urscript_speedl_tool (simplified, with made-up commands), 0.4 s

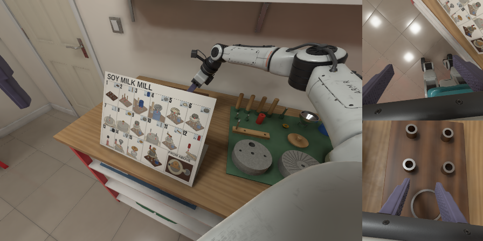R 34 407 639, -45 86 25, 44 -3 90, 55. L -298 121 144, 0 100 0, 87 0 50, 128. Base. Head -30 43. Camera 494, 0 68 73, 100 0 0

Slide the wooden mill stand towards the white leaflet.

right: speedl(in_tool([0.009, -0.037, 0.081, 0.02, 0.00, -0.03]), a=5)
right: rq_move(146)
left: speedl(in_tool([0.000, 0.000, 0.000, 0.00, 0.00, 0.00]), a=5)
left: rq_move(0)
set_base([0.000, 0.000, 0.000])
set_head([0.00, 0.00])
